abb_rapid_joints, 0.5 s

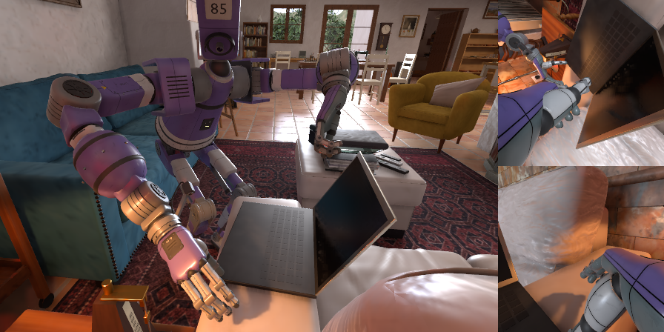R joints -39 114 47 89 145 12 -3, 684 -350 222, 43 47 -77, 89 -38 26, 91, tips 12 -5 124, 21 101 126, 4 101 125, -12 102 121. L joints 137 25 -80 85 80 -57 -82, 711 -20 431, 88 -6 -47, 33 80 51, 0, tips 64 -96 80, 23 -80 105, 5 -84 111, -13 -78 106. Torso joints 155. Camera 981 -541 624, -70 58 -41, 63 77 1
T_ROB_R: MoveAbsJ [-39.2,114.4,46.8,88.5,144.6,12.1,-2.8], vmax, fine, tool0;
T_ROB_R: g_MoveTo 91.5;
T_ROB_R: Set_thumb [12.4,-5.4,124.1];
T_ROB_R: Set_index [21.3,101.0,125.5];
T_ROB_R: Set_middle [3.9,101.2,125.1];
T_ROB_R: Set_ring [-12.2,101.5,121.3];
T_ROB_L: MoveAbsJ [137.1,24.7,-80.4,85.1,80.2,-56.7,-82.0], vmax, fine, tool0;
T_ROB_L: g_MoveTo 0.0;
T_ROB_L: Set_thumb [64.4,-95.5,80.0];
T_ROB_L: Set_index [23.1,-80.3,105.0];
T_ROB_L: Set_middle [5.0,-84.5,110.8];
T_ROB_L: Set_ring [-13.1,-78.3,105.6];
Set_torso [155.2];

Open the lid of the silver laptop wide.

T_ROB_R: MoveAbsJ [-36.5,114.0,44.7,89.7,145.5,12.5,-4.2], vmax, fine, tool0;
T_ROB_R: g_MoveTo 88.2;
T_ROB_R: Set_thumb [9.1,-3.3,124.3];
T_ROB_R: Set_index [21.4,101.1,125.5];
T_ROB_R: Set_middle [3.8,100.7,125.2];
T_ROB_R: Set_ring [-12.2,101.0,121.4];
T_ROB_L: MoveAbsJ [138.7,30.4,-78.8,95.7,80.2,-60.1,-76.5], vmax, fine, tool0;
T_ROB_L: Set_thumb [64.2,-95.9,79.9];
T_ROB_L: Set_index [23.4,-80.1,105.1];
T_ROB_L: Set_middle [5.0,-84.3,110.8];
T_ROB_L: Set_ring [-13.2,-78.8,106.3];
